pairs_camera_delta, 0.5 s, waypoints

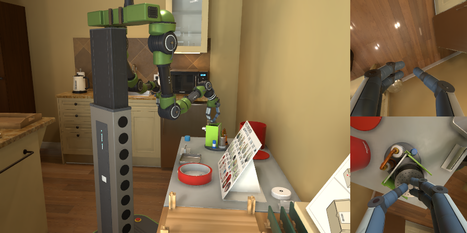R 251 20 1958, 0 97 23, -91 9 -40, 1, tips 0 -10 145, 12 10 147, -12 8 146. L -119 -99 2615, 14 88 45, 50 -45 74, 18, tips 0 18 146, 12 -16 146, -12 -17 146. Base. Camera 656, 1 -97 -23

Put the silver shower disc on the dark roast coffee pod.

R: position x=+0 y=+17 z=+3 grip=-1 thumb thumb_x=+0 thumb_y=+8 thumb_z=-4 index index_x=+0 index_y=-8 index_z=-3 middle middle_x=+0 middle_y=-6 middle_z=-3 | L: position x=+0 y=+0 z=+1 grip=+1 thumb thumb_x=+0 thumb_y=+0 thumb_z=+0 index index_x=+0 index_y=+0 index_z=+0 middle middle_x=+0 middle_y=+0 middle_z=+0 | base forward=+0 left=+0 turn_left=+0.0
